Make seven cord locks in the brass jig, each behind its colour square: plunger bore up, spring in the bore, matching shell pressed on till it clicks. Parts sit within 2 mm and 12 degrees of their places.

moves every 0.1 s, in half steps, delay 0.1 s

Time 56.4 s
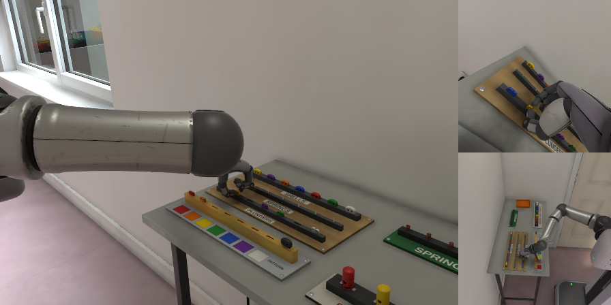C522 R501621477508599506582490557004t515528590i515551592m505537562r492534555e493556390

hold
Rt500503501i501495500
Rt500504501
Rt500504500i501495500
R499498502t500499499i500495499
Rt500501499i500499499
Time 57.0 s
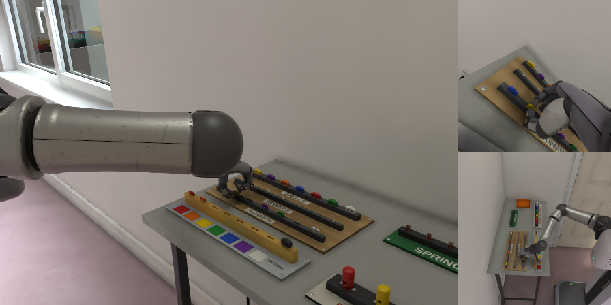C522 R501621477508599506582490557000t514530591i516546592m505537562r492534555e493556390

Rt500502498i500498498m500500498r500500498
Rm500500497
Rt500504498i500498499r500500497
Rm500500497
Rr500500498
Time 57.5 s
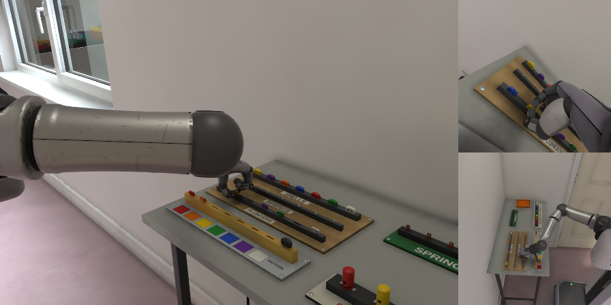C522 R501621477508599506582490557000t514531590i516544590m505537559r492534553e493556390

Rm500500498r500501498
Rt501502500
Ri500498499
R497494501
R497486501
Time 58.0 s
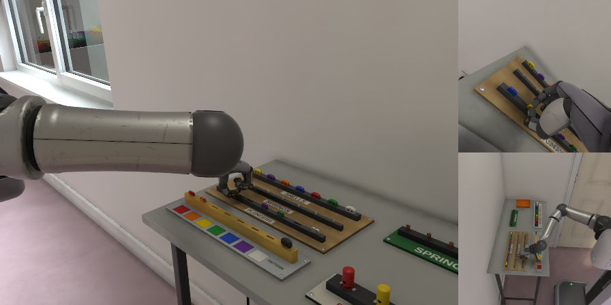C522 R501621477508599506582490557000t515531590i516544591m505537557r492535550e493556390

R497472498
R494462491
R484462476
R473472460
R462484436e500498443
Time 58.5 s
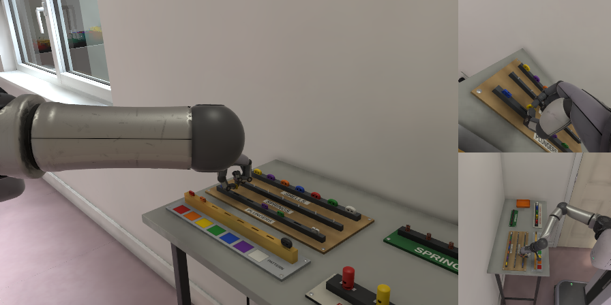C522 R500615475508599507582490557000t515531590i516544591m505537557r492535550e493552386

R452494423
R453500424
R460506435
R473510457
R483514475
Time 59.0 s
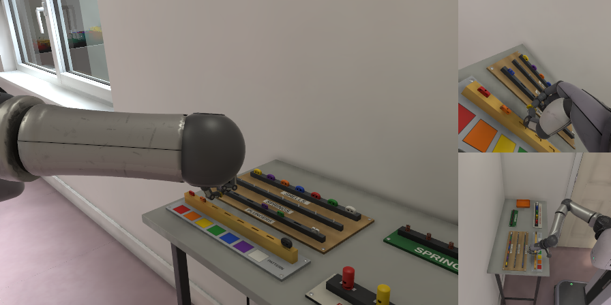C522 R491614460508599507582489557000t515531590i516544591m505537557r492535550e493553374

R490510489
hold
hold
hold
R499504502
R501508503
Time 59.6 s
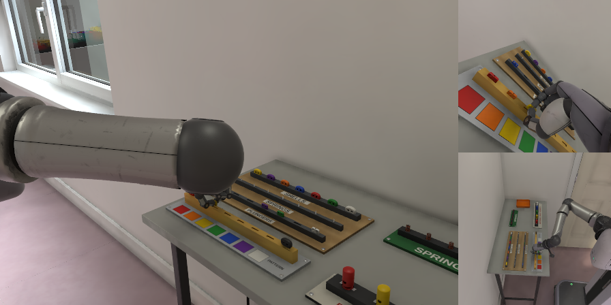C522 R490616458508599506582490557000t515531590i516544591m505537557r492535550e493553373

R499510502
R499508502
hold
R499502502
hold
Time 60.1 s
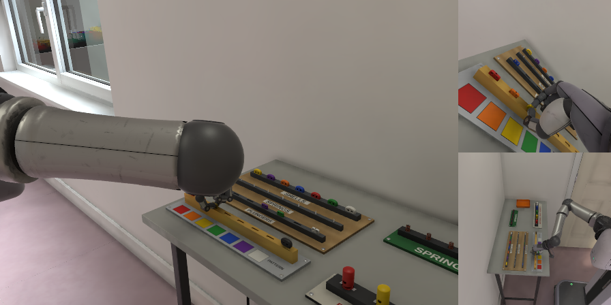C522 R490618458508599506582490557000t515531590i516544591m505537557r492535550e493554373

hold
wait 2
Rt500501500i500499500
Rt500499500i500501500
Rt500498500i500502500
Rt500496500i500504500
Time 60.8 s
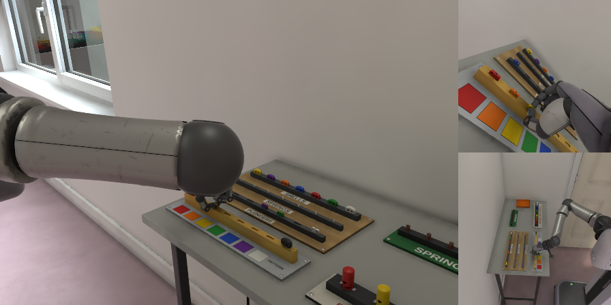C522 R490618458508599506582490557000t515531590i516545591m505537557r492535550e493554373

hold
Rt500497500
hold
R497498501
R497494501
R497488501
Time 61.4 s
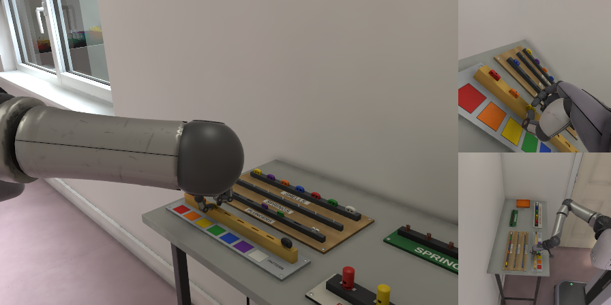C522 R490618458508599506582490557003t515527590i516548591m505537557r492535550e493554373

R502482501t500501500i499502500m500500502r500499502
R510480499m500500504r500499503
R526484495m500500502r500499504
R547490492m500500502
R572496486i500501500m500500502r500500502e493496470
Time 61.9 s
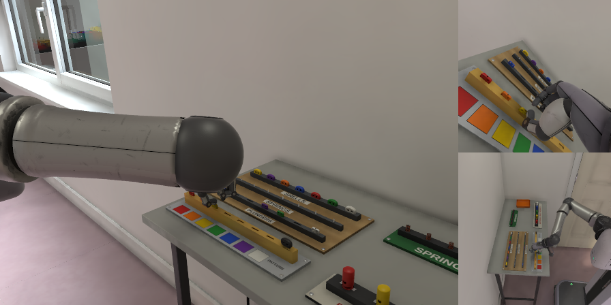C522 R494615457508599506582490557004t515528590i515551591m505537560r492534554e492552371

R594498481e492494464
R607498479m500500502e491498469
R610500479
R596504482
R578506485
